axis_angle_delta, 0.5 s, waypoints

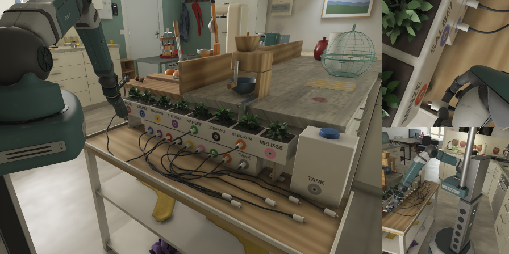R 338 609 106, 7 87 -48, 21 -49 -85, 2, tips 17 35 106, 20 58 109, 7 46 61. Base. Camera 143 -571 504, 40 83 -39, 90 -44 -1

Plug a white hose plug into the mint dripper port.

position: 0.8 0.1 0.3; rotation: 0.71 0.14 -0.69 15.0; gripper: 0.0; thumb: 0.2 1.4 -0.9; index: 0.2 -1.7 -1.2; middle: 0.0 -0.1 0.1
base: 0.0 0.0 0.0
